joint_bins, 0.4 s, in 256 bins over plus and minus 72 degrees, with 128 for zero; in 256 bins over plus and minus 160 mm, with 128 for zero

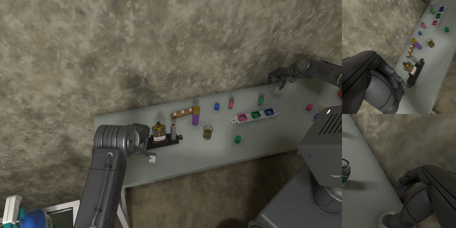R joints 73 80 -99 59 125 -34 -37, 481 -631 957, 0 1 -100, 100 -4 0, 50, tips 13 8 104, 20 70 106, 5 71 106, -8 34 55, -18 33 50. L joints 132 62 -111 112 120 -62 -11, 458 184 1255, 0 0 -100, -54 84 0, 0, tips 17 -37 67, 14 -40 105, 5 -37 63, -8 -34 56, -18 -33 50. Torso joints 812. Base. Camera 106 391 1902, 47 -42 -78, -66 -75 0

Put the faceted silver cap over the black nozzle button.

123 127 131 120 136 124 118 157 128 128 128 128 128 128 128 128 128 128 128 128 128 128 128 128 128 128 128 128 128 128 0 128 128 128 128 128 128 128 128 128 128 128 128 128 128 128 128 128 128 128
